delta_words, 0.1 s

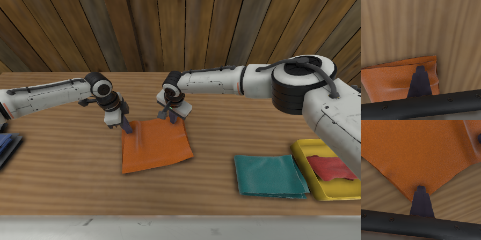R -32 570 405, -6 98 18, -82 -15 55, 0. L -223 571 353, 8 100 0, -19 1 98, 0. Base. Head 0 55. Camera 1350, 0 81 58, 100 0 0

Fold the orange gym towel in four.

R right 6 down 3 away 2 tipaway 0 L left 1 down 3 near 1 tipaway 0 open 2 B500500500
